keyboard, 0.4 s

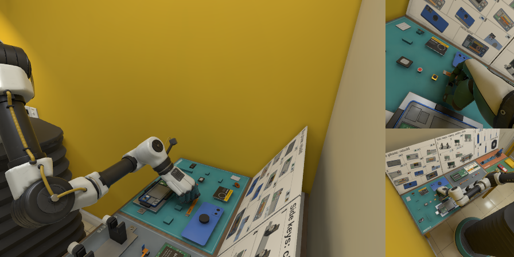R -16 515 612, 9 98 16, 88 0 -47, 5, tips 18 32 106, 18 60 107, 6 44 72, -9 40 65, -22 39 58. Base. Camera 521, 0 37 93, 100 -1 0

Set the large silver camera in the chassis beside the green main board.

> r12 x5 middle 0 0 -3 ring 0 0 -2 little 1 1 -3
